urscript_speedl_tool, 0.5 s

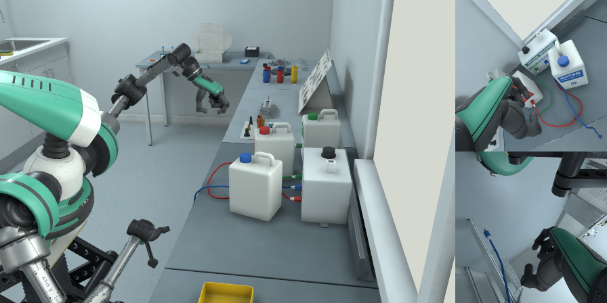R -250 860 1231, 53 31 79, -79 54 31, 18, tips 17 24 106, 17 70 107, 7 44 74, -9 40 66, -21 40 59. L -63 475 1348, -1 100 2, -99 -1 15, 18, tips 17 -24 106, 17 -70 108, 6 -43 74, -10 -40 66, -21 -39 59. Base. Camera 1600, -1 41 91, 100 2 0

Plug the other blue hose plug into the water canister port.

speedl(in_tool([0.120, 0.069, 0.093, 0.16, 0.20, 0.63]), a=5) # right
rq_move(208) # right
set_thumb([0.000, 0.000, 0.000]) # right
set_index([0.000, 0.000, 0.000]) # right
set_middle([0.000, 0.000, 0.000]) # right
set_ring([0.000, 0.000, 0.000]) # right
set_little([0.000, 0.000, 0.000]) # right
speedl(in_tool([0.000, 0.000, 0.000, 0.00, 0.00, 0.00]), a=5) # left
rq_move(207) # left
set_thumb([0.000, 0.000, 0.000]) # left
set_index([0.000, 0.000, 0.000]) # left
set_middle([0.000, 0.000, 0.000]) # left
set_ring([0.000, 0.000, 0.000]) # left
set_little([0.000, 0.000, 0.000]) # left
set_base([0.000, 0.000, 0.000])
